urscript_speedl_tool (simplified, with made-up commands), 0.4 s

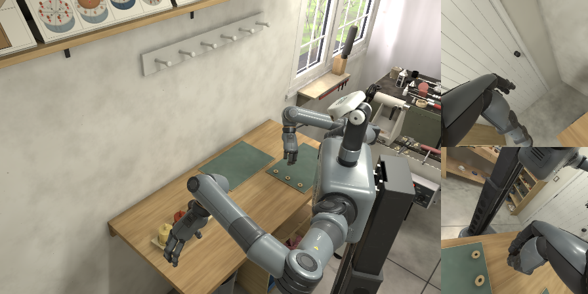R 355 1128 1404, 0 100 0, -3 0 -100, 6, tips 17 35 123, 24 57 124, 6 58 124, -14 43 56. L -95 939 747, 0 100 1, 74 0 67, 96, tips 17 13 122, 29 -106 123, 6 -107 125, -18 -107 121. Camera 2169, 1 60 80, 100 -2 0

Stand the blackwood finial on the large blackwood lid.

right: speedl(in_tool([-0.275, 0.028, -0.001, 0.00, -0.01, -0.01]), a=5)
right: rq_move(255)
right: set_thumb([0.000, 0.000, 0.000])
right: set_index([0.000, 0.000, 0.000])
right: set_middle([0.000, 0.000, 0.000])
right: set_ring([0.000, 0.000, 0.000])
left: speedl(in_tool([0.000, 0.000, 0.000, 0.00, 0.00, 0.00]), a=5)
left: rq_move(0)
left: set_thumb([0.000, 0.000, 0.000])
left: set_index([0.000, 0.000, 0.000])
left: set_middle([0.000, 0.000, 0.000])
left: set_ring([0.000, 0.000, 0.000])
